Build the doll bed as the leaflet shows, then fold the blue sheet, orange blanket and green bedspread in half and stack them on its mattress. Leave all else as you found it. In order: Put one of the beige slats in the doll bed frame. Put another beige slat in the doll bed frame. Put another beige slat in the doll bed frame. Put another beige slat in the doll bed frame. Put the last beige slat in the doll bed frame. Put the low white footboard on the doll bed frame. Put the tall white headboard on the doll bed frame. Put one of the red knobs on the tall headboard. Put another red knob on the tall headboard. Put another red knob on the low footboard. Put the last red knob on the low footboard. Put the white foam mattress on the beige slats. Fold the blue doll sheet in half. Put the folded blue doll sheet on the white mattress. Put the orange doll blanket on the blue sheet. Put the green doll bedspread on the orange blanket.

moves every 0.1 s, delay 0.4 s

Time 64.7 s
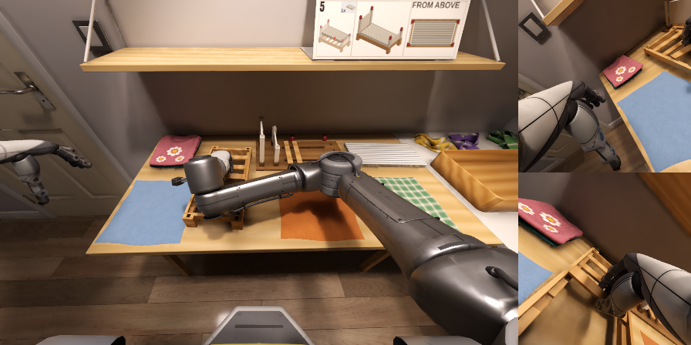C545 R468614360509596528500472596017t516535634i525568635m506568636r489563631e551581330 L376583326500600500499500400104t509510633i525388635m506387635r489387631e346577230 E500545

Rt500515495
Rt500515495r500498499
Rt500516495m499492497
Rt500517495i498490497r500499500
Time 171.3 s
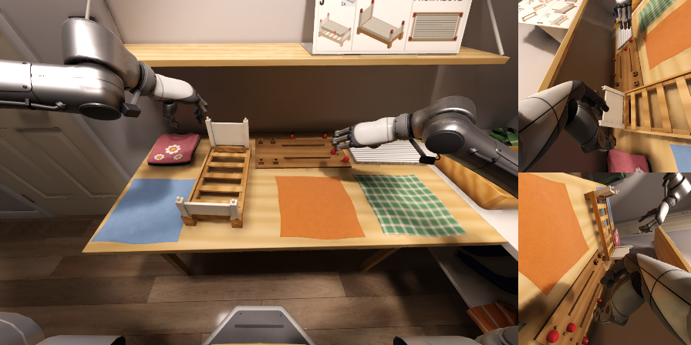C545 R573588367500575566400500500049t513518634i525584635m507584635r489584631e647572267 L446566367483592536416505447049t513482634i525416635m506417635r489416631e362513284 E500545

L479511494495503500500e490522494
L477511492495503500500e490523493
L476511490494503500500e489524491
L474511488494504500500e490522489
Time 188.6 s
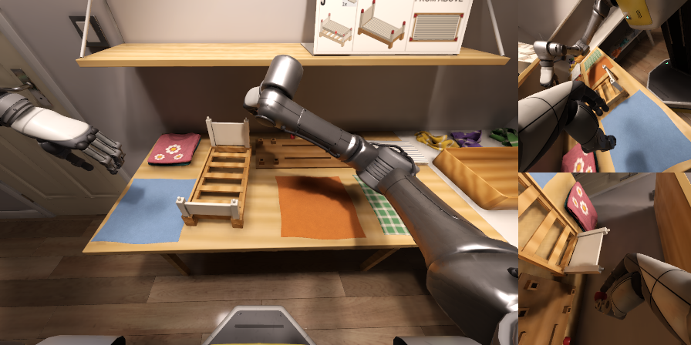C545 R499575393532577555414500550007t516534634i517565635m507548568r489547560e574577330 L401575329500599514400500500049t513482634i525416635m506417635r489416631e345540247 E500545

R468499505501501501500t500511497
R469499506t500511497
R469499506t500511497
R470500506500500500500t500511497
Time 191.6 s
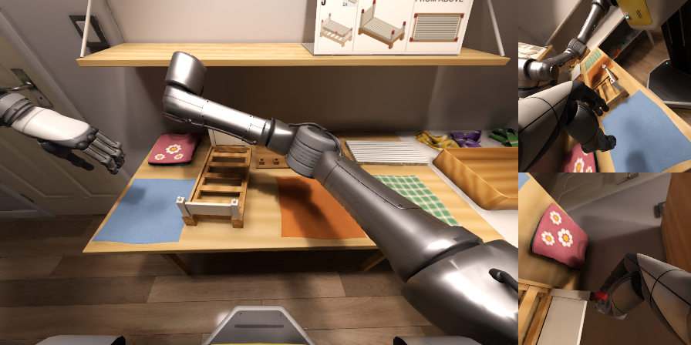C545 R451575401534577553416500554007t516534634i517565635m507548568r489547560e531565330 L401575329500599514400500500049t513482634i525416635m506417635r489416631e345540247 E500545

Rt500511497
Rt500511497
Rt500511497 L500499501500498500500e501496501
Rt500511497 L500498504500495499500
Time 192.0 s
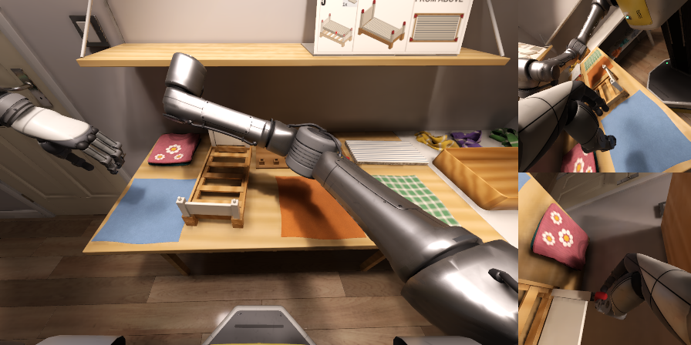C545 R451576401534577553416500554007t516534634i517565635m507548568r489547560e531565330 L401575329500599514400500500049t513482634i525416635m506417635r489416631e345540247 E500545

Rt500511497 L499498509501492498500
Rt500511497 L497498514502489497500
Rt500511497 L496497517502487497500
Rt500511497 L496497517502486497500
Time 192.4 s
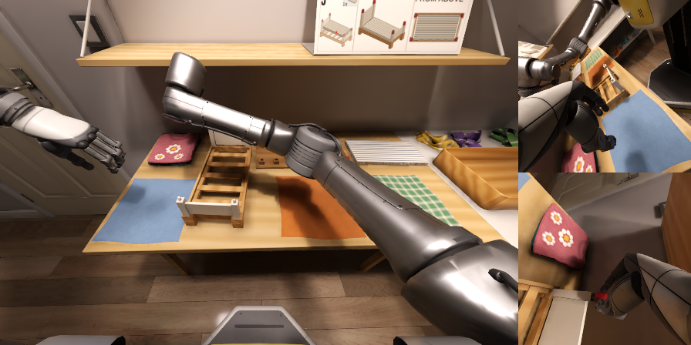C545 R451575401534577553416500554007t516534634i517565635m507548568r489547560e531565330 L401574331500599514400501497049t513482634i525416635m506417635r489416631e345538247 E500545

Rt500511497 L497497518502485496500
Rt500511497 L497497519502485496500
Rt500511497 L496496519502485496500
Rt500511497 L497497518502485496500e501495501
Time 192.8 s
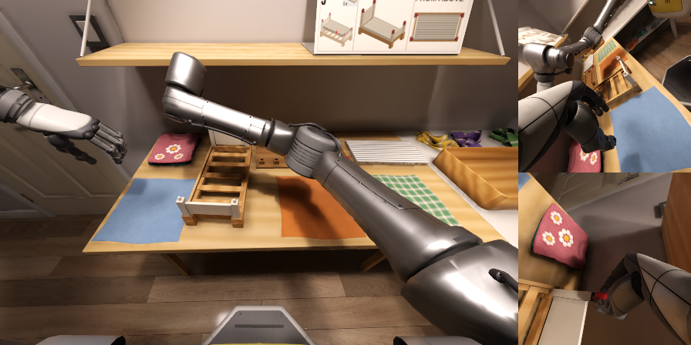C545 R451575401534577553416500554007t516534634i517565635m507548568r489547560e531565330 L399574338502599516403506478049t513482634i525416635m506417635r489416631e345538247 E500545

Rt500511497 L497497517502486497500
Rt500511497 L497497516502486497500
Rt500511497 L498497514502489497500
Rt500511497 L499498509502492498500
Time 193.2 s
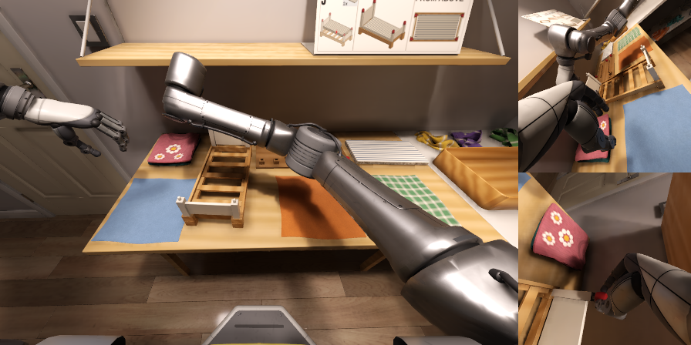C545 R451575401534577553416500554007t516534634i517565635m507548568r489547560e531565330 L398573347505598518411513457049t513482634i525416635m506417635r489416631e346536247 E500545

Rt500511497 L500499505
Rt500511497 L501499500501498500500
Rt500511497
Rt500511497
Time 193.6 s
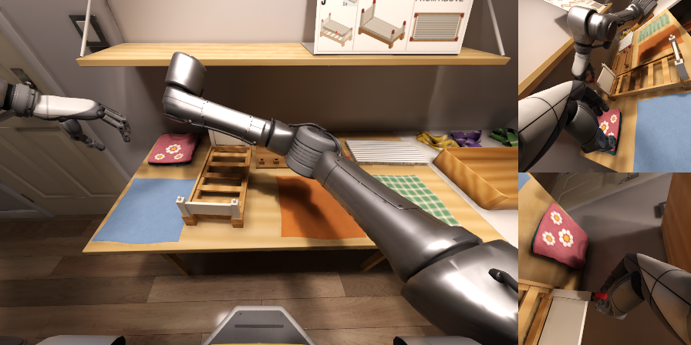C545 R451575401534577553416500554007t516534634i517565635m507548568r489547560e531565330 L396572354506598521420517442049t513482634i525416635m506417635r489416631e346535248 E500545

Rt500512497
Rt501518494i503483494
Rt501519494i503482494
R502499500t501519494
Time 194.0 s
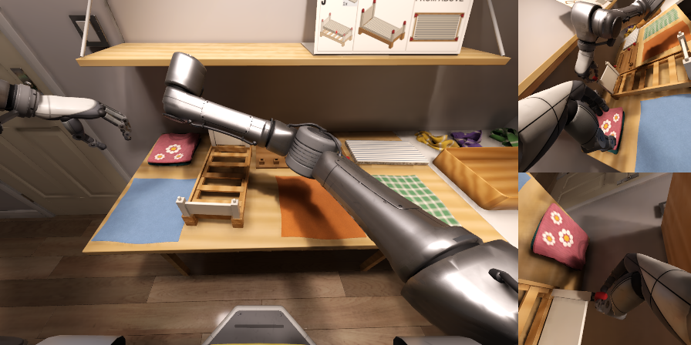C545 R451575401534577553416500554007t516534634i517565635m507548568r489547560e531565330 L396572354506597522421518441049t513482634i525416635m506417635r489416631e346534247 E500545

Rt501519494
R502500499t501519494i503481493
R502501499t501518494
R502502499t501518494
Rt500518494
R502503500t500518494
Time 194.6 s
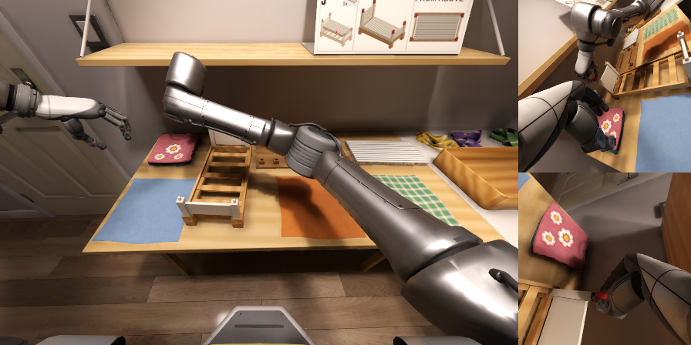C545 R451575401534577553416500554006t516535634i517565635m507548568r489547560e531565330 L396572354506597522421518441049t513482634i525416635m506417635r489416631e346534247 E500545

R502504500t500518494
Rt500518494
Rt500518494
Rt500518494
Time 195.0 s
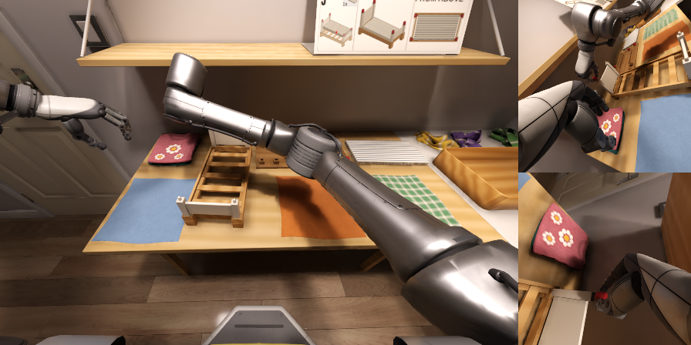C545 R451576401534577554416500554006t516535634i518565635m507548568r489547560e531566330 L396572354506597522421518441049t513482634i525416635m506417635r489416631e346534248 E500545

Rt500518494
Rt501517494i502482493
Rt500513496i501486495
R502501500t500510497i501489496
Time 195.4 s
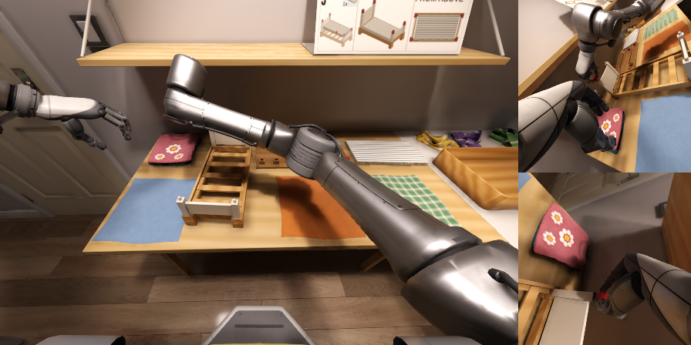C545 R451576401534577554416500554005t516535634i518565635m507548568r489547560e531566330 L396572354506597522421518441049t513482634i525416635m506417635r489416631e346534248 E500545

R502500500t499508498i501491497
R502499499t499507498i501492497
Rt499506498i501493498
Rt499505498
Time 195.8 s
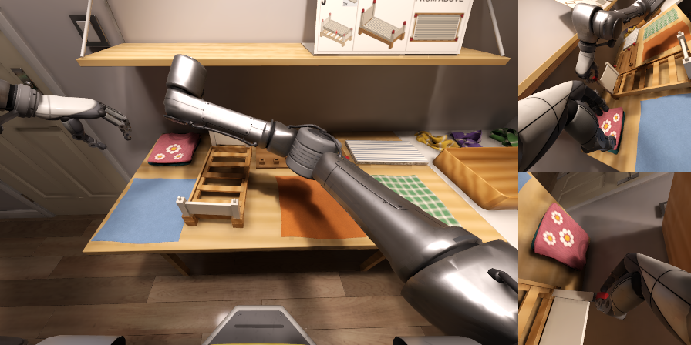C545 R451576401534577554416500554005t516535633i517565635m507548568r489547560e531566330 L396572354506597522421518441049t513482634i525416635m506417635r489416631e346534248 E500545

R502499500t499505499i501493499m500500501r500500501
Rt499505499
R503499500t499504499i501494498m500500502r500499502
R503500500t499504499
Rt499504499i501494498
Rt499504499m500500501r500500501
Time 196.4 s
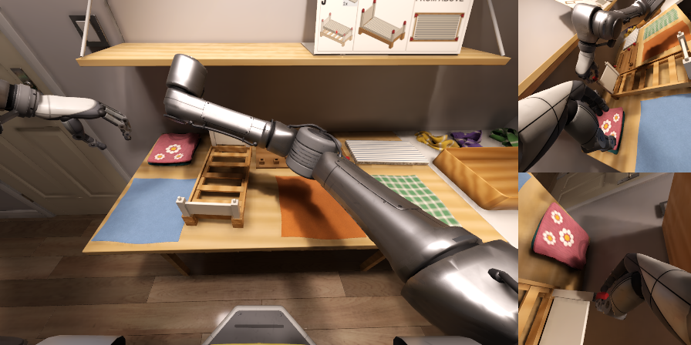C545 R451576401534577553416500554007t516534634i517566636m507548568r489547561e531566330 L396572354506597522421518441049t513482634i525416635m506417635r489416631e346534247 E500545

Rt499504499
Rt499504499
Rt499504499i501495499m500500501
Rt499502500i500498500
R501499499t500499500i499500500m500500499
R501498499i500501500m500500499
Rt500499500
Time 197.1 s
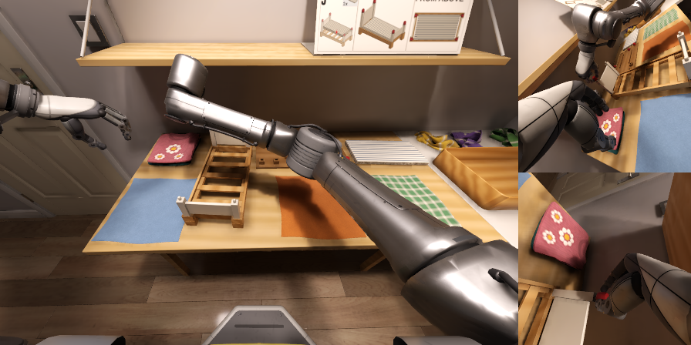C545 R451576401534577553416500554008t516534634i517567636m507548570r489546563e532566330 L396572354506597522421518441049t513482634i525416635m506417635r489416631e346534247 E500545

Rt500499500i500501500
Rt500498500i500502500
Rt499494500i499507499m500500502r500499501
Rt499494500i500508499m500498504r500498504
Ri499506500m500498505r500499506
Rm500499505r500499506
R501499499501500500500t500499500m500501506r500499504
R502499499502500499500m500500502r500499503e500496501
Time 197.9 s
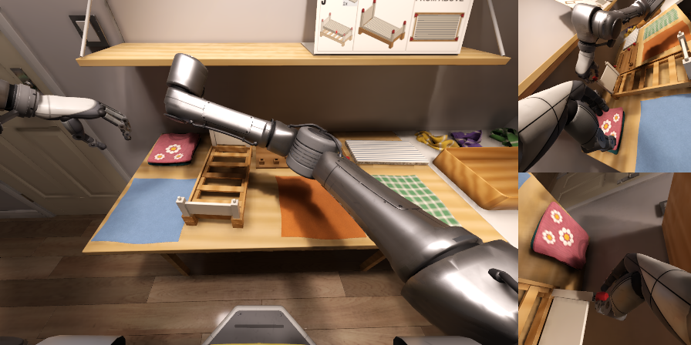C545 R451576401534577553416500554014t515529634i517571635m507548571r489545563e531566330 L396572354506597522421518441049t513482634i525416635m506417635r489416631e346534247 E500545

R502500499503500498500m500500502
R501500499504500498500m499500502
R501500499505500497500
R501500499505500497500i500499500
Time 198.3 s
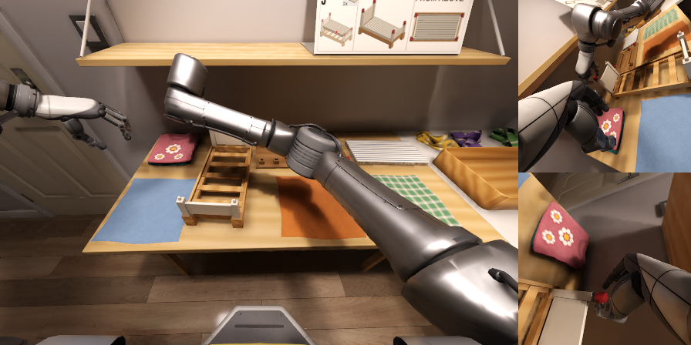C545 R451576401535577554416500554019t515526634i516576636m507547577r489543570e532565330 L396572354506597522421518441049t513482634i525416635m506417635r489416631e346534247 E500545

R501500499505500497500
R502500499506500497500
R502500499506500497500
R501500500505500497500
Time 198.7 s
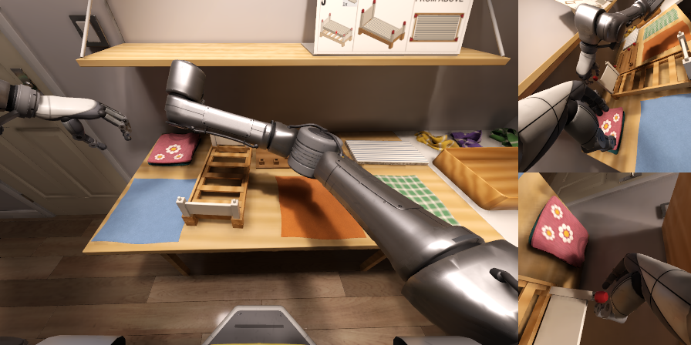C545 R451576402538572559416500554019t515526634i516576636m506546579r489543571e532566330 L396572354506597522421518441049t513482634i525416635m506417635r489416631e346534247 E500545

R501499499504500497500
R501499499503500498500
hold
hold
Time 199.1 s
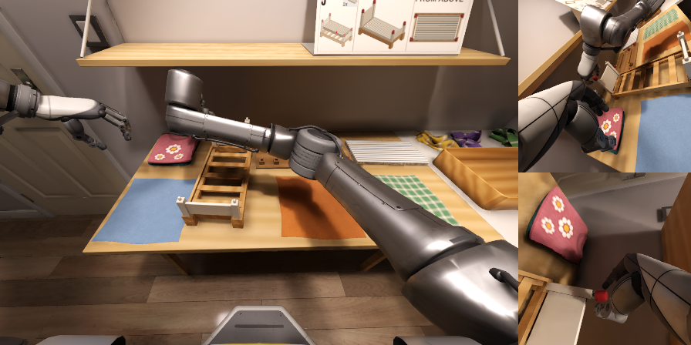C545 R452577402541565564416500554019t515526634i516576636m506546579r489543571e532566330 L396572354505597522421518441049t513482634i525416635m506417635r489416631e346534247 E500545

R501500497i500498500
Rt500503501i500496500
R501500497t501504501i500494500
R501499498t501504500i500494500
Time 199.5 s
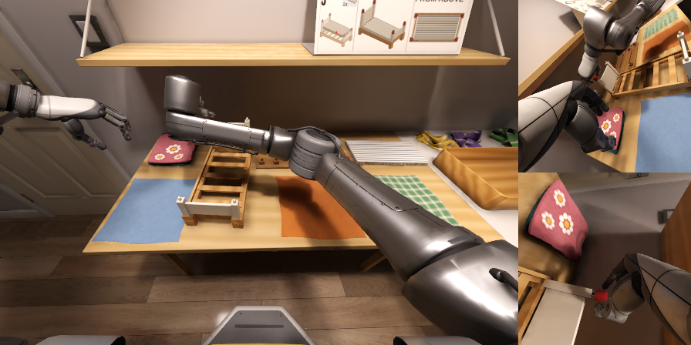C545 R452577402543561567416500554019t515526634i516576636m506546579r489543571e532567330 L396572354506597522421518441049t513482634i525416635m506417635r489416631e346534247 E500545

Rt501506500i500494500
Rt501505500i500494500
Ri501494500
Rt500502499i500497499
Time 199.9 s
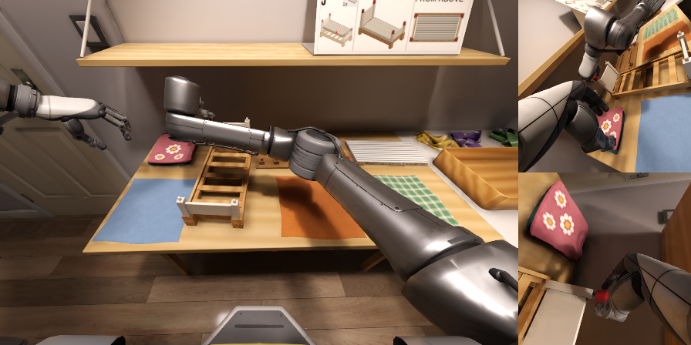C545 R452577402543561567416500554014t515529635i516572636m506547580r489543571e533567330 L396572354506597522421518441049t513482634i525416635m506417635r489416631e346534247 E500545

Rt501510497i502490497m500500499r500500499
Rt502519494i503482493m500500497r500500497
Rt503524492i504477491
Rt502524492m500500497r500500497
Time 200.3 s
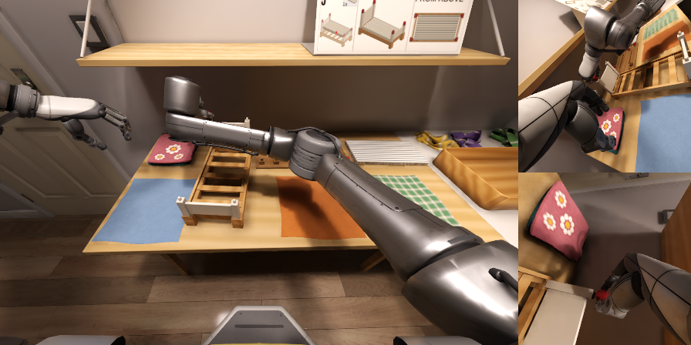C545 R452577402543561567416500554009t515532635i517567636m506547580r489543571e532567330 L396572354505597522421518441049t513482634i525416635m506417635r489416631e346534247 E500545

Rt502523492m500500497r500500497
Rt502523492m500500497r500500497
Rt502523492m500500497r500500497
Rt502523492m500500497r500501497
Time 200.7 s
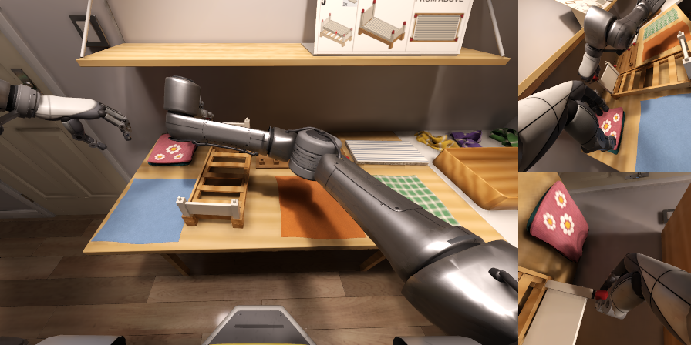C545 R452577402543561566416500554006t516534634i518565635m506547577r489543568e532567330 L396572354505597522421518441049t513482634i525416635m506417635r489416631e346534247 E500545

Rt502523492m500500497r500501497
Rt503523492m500500497r500501497
Rt503523492m500500497r500501498
Rt503523492m500500497r500501498
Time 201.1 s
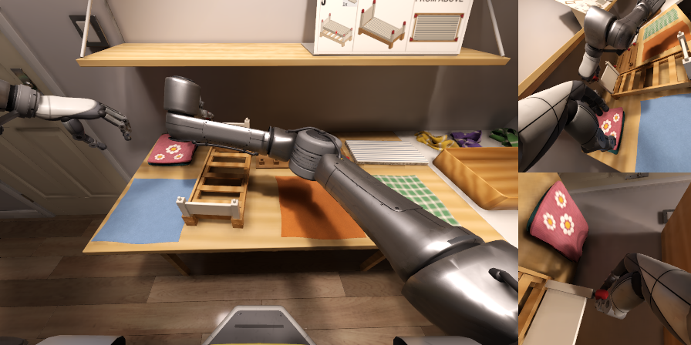C545 R452577402543561567416500554006t516534634i518565635m507547574r489543565e532567330 L396572354505597522421518441049t513482634i525416635m506417635r489416631e346534247 E500545

Rt503526490i504475489m500501498r500502499
Rt504530488i505472487m500501498
R501499499499500501500t504530488
R501499499497500502500t504530488i506471487
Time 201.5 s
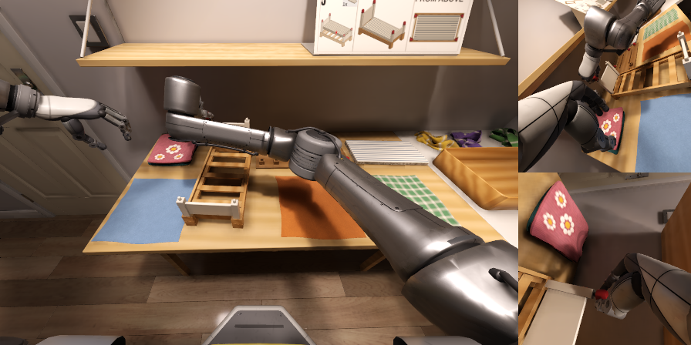C545 R452577402543561566416500554006t516534634i518565635m507547570r489545562e532567330 L396572354505597522421518441049t513482634i525416635m506417635r489416631e346534247 E500545

R501499500497500503500t504530488
R502498500497500503500t504530488
R502499500496500503500t504531487
R502499500496500504500t504531487
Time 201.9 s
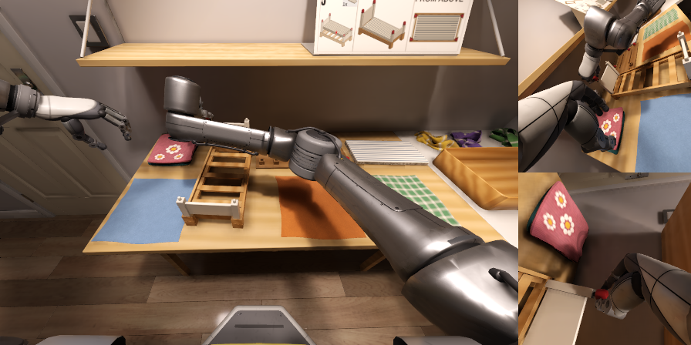C545 R452577402542563566416500554005t516535634i517564635m507548568r489546561e532567330 L396572354506597522421518441049t513482634i525416635m506417635r489416631e346534247 E500545

R501499500496500504500t504531487
R501499500495500504500t504530487
R501499499496500503500t504530488
R502500499496500503500t504530488
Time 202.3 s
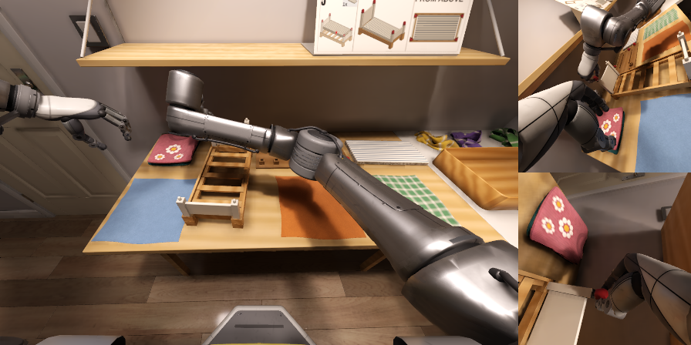C545 R452577402539568562416499554005t516535634i517563635m507548568r489546561e533567331 L396572354505597522421518441049t513482634i525416635m506417635r489416631e346534247 E500545

R502500500496500503500t504530488
R502500500497500503500t504530488
R501500500t504530488
Rt504530488
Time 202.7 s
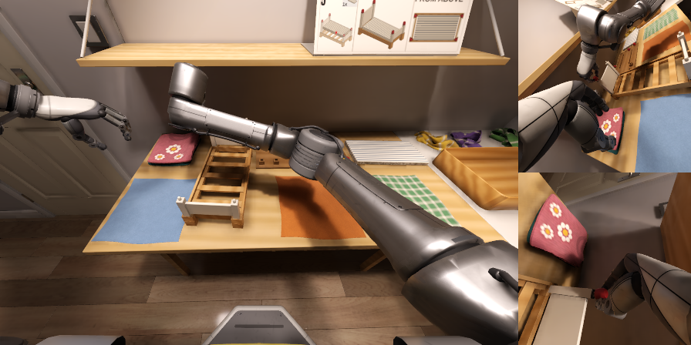C545 R452577402535574558416498554005t516535634i517563635m507548568r489546561e533567331 L396572354505597522421518441049t513482634i525416635m506417635r489416631e346534247 E500545

Rt503530488
Rt503530488
Rt503530488
Rt503523492i504479491
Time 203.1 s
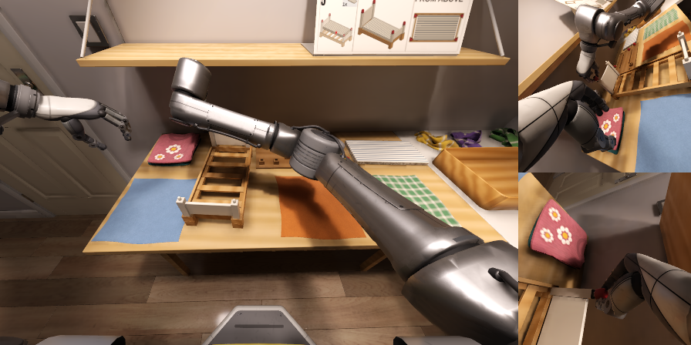C545 R452577402533577555416497554005t516535634i517563635m507548568r489546561e533567331 L396572354505597522421518441049t513482634i525416635m506417635r489416631e346534248 E500545

R501499499t501508498i501492498
Rt500499500i500501500
R501499499
hold
Rt500500499i500500499
Rt500498500i500502500
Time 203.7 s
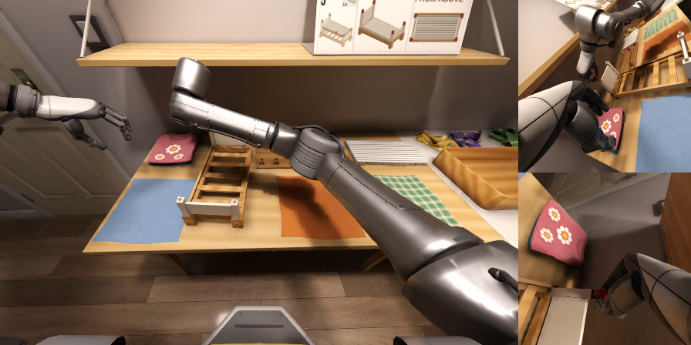C545 R452577402533577555416497554006t516534634i517564635m507548568r489546561e534567331 L396572354506597522421518441049t513482634i525416635m506417635r489416631e346534247 E500545

Rt499494500i499508500m500499503r500499503
Rt499494500i499508500m500499505r500498506
Rt499497500m500497506r500497507
Ri500502500m500500507r500498507
hold
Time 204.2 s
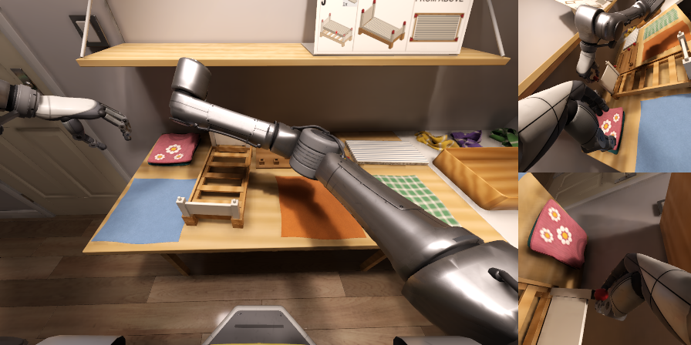C545 R452577402533577555416497554012t515530634i517568635m507548568r489546561e534567331 L396572354506597522421518441049t513482634i525416635m506417635r489416631e346534247 E500545

Rm500500504r500500503
Rm500500502
Rm500500502
R501498499m500501502
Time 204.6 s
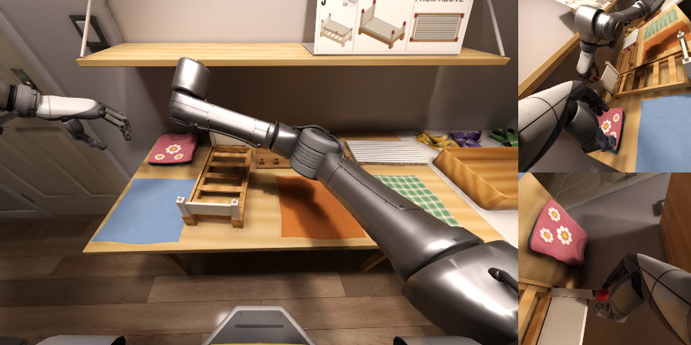C545 R452577402533577555416497554017t515527634i516574635m507546576r489543570e534567331 L396572354506597522421518441049t513482634i525416635m506417635r489416631e346534247 E500545

R501495499500500499500
R500492498501500498500m500501502
R500490498501500497500
R500490499501500497500t500501500
R501491499t501504500i500496500
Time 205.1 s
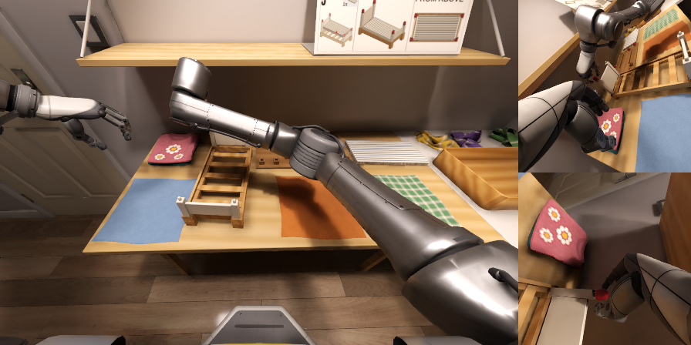C545 R452576402533577555416498554017t515527634i516574635m507547579r489543571e533566331 L396572354505597522421518441049t513482634i525416635m506417635r489416631e346534247 E500545

R501492498
R501494498t501504500i500496500
Rt501503500i500496500
Rt500503500i500496500
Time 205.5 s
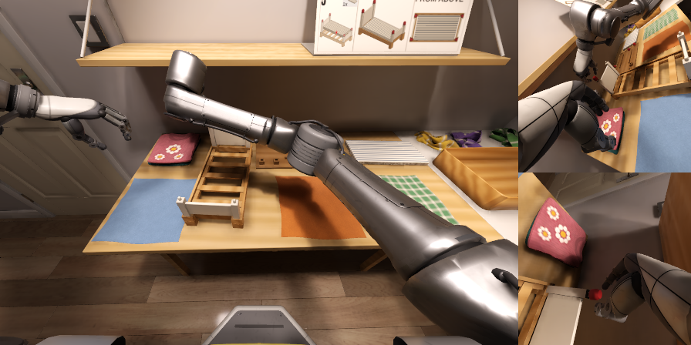C545 R452573402536575556416500554016t515528634i516574635m507547580r489543571e532563331 L396572354506597522421518441049t513482634i525416635m506417635r489416631e346534247 E500545

Rt500503500i500496500
Rt500503500i500496500
R501499499t500503500i500496500
Rt500503500i500495500
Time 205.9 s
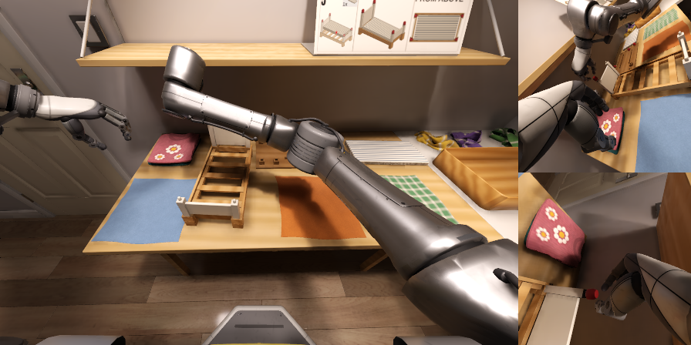C545 R452571402536575556416500554009t516533634i517569635m507547580r489543571e532562331 L396572354505597522421518441049t513482634i525416635m506417635r489416631e346534247 E500545

Rt501503500i501495500
Rt501503500i501495500
Rt501503500i501495500
Rt500503500i500495500
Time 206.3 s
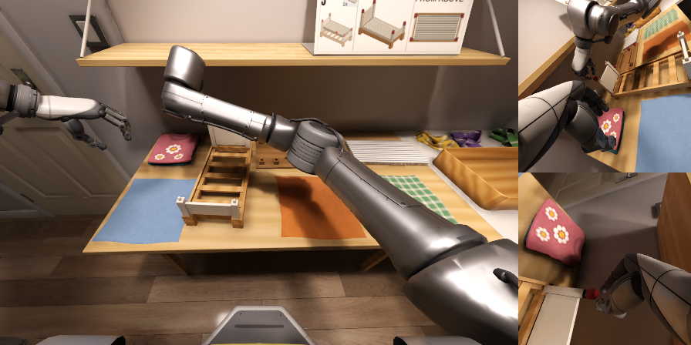C545 R452571402536575556416500554003t516536634i517564635m507547580r489543571e531562331 L396572354506597522421518441049t513482634i525416635m506417635r489416631e346534247 E500545

Rt500503501i500496500
Rt500503501
Rt500504500
Ri501496499
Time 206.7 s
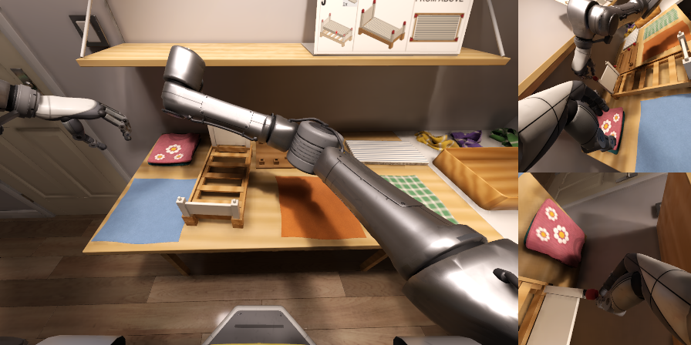C545 R452571402536575556416500554000t517540634i518558636m507547580r489543571e531562331 L396572354506597522421518441049t513482634i525416635m506417635r489416631e346534247 E500545

R501499498t501512496i502487496m500500498r500500499
Rt502521491i504478490m500500496r500500497
R501500498t501514495i502485495
R501501499t501504498i501496498m500500497r500500497
R501502499t502510496i502489496m500500497r500500497
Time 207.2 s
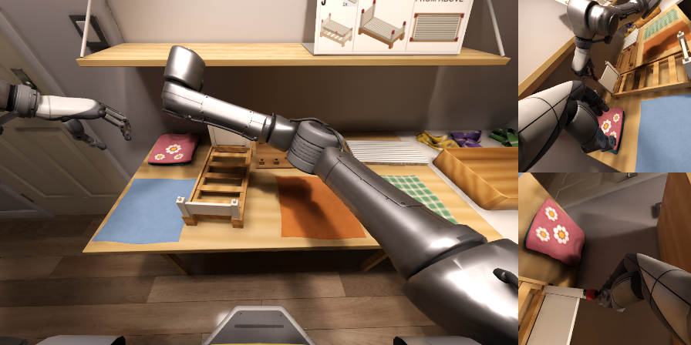C545 R452571402536575556416500554000t517542635i518556636m507547580r489543571e531562331 L396572354506597522421518441049t513482634i525416635m506417635r489416631e346534247 E500545

R502502499t501513495i502487495m500500497r500500497
R502502499t502516495i503484494m500500497r500500497
R501503500t502518493i504481492m500500497r500501497
R501504500t502521491i504479490m500500497r500501497
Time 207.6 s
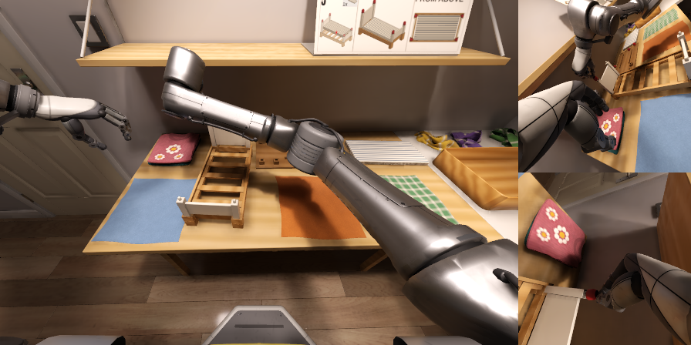C545 R452572402536575556416500554000t517543634i518555635m507547576r489543568e531563331 L396572354505597522421518441049t513482634i525416635m506417635r489416631e346534247 E500545

R502506499t502519493i502482492m500500497
Rt503528488i505474487m500501497r500501498
R502506500t503529487i505473486
R502507501t503528487m500501498r500501499
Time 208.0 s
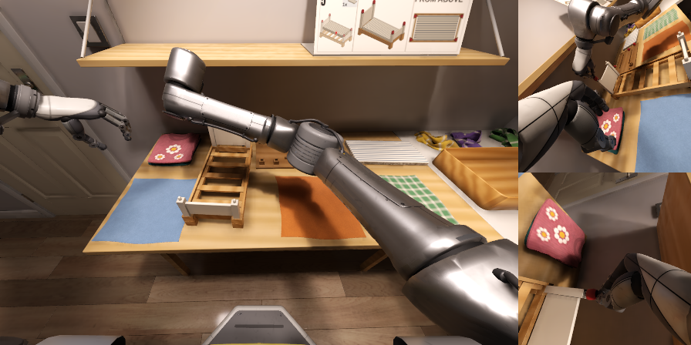C545 R452572402536575556416500554000t517543634i518554635m507548572r489544564e531563331 L396572354505597522421518441049t513482634i525416635m506417635r489416631e346534248 E500545

Rt503528487r500501499
R501500500500500500500t503528487i505471485
R502499500t503528487r500501499
Rt503528487i505473486
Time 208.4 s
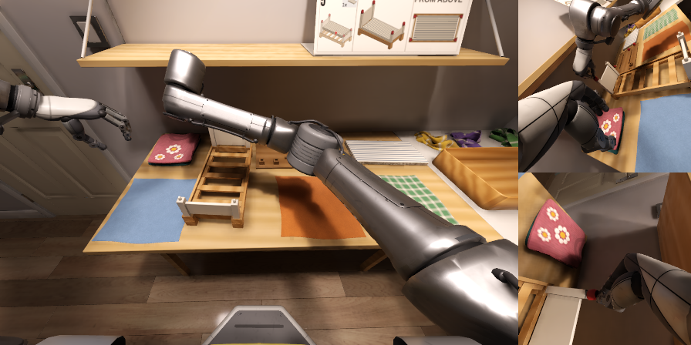C545 R451573402536574556416500554000t517544634i518554635m507548569r489545561e531564331 L396572354505597522421518441049t513482634i525416635m506417635r489416631e346535248 E500545

Rt502520493i503481492
Rt502521492i503480491m500500501r500499501
Rt502519492i503482492m500499502r500499502
R502501500t500506499i500497499m500499504r500499504
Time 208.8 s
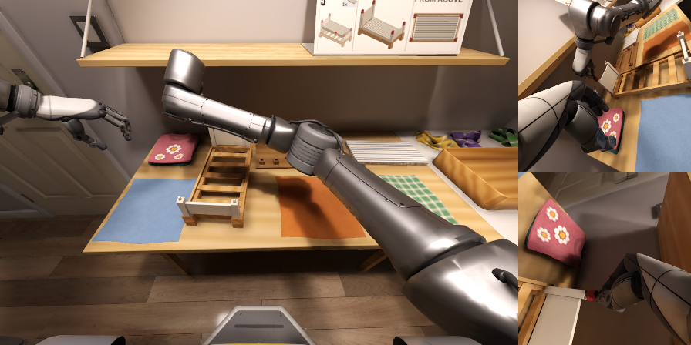C545 R452572402536574556416500554000t517544634i519553635m507549568r489546560e532563331 L396573354506597522421518441049t513482634i525416635m506417635r489416631e346534248 E500545

R502501500499500500500t502516495i502487495m500499504r500499504
R502502500t504529487i505473486m500500502r500500501
R502502501t502521491i503480491m500500499r500500499
R502503501t501513495i501488495m500500499r500500499
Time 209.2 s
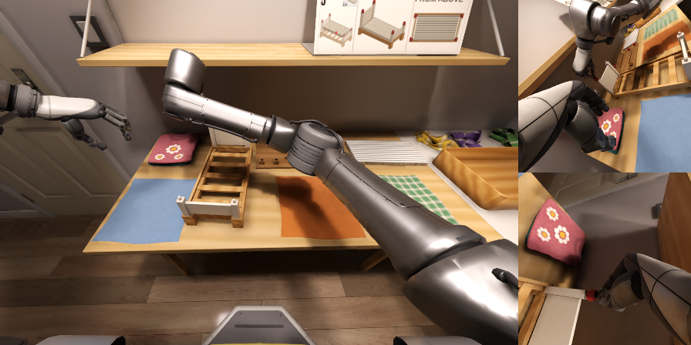C545 R452572402536574556416500554000t517544634i519554635m507548569r489546561e532563331 L396572354505597522421518441049t513482634i525416635m506417635r489416631e346534248 E500545

Rt503526488i504475487
R503503500t504529487i505472486m500500499r500501499
R503503501t503529487m500501498r500501498
Rt503529487
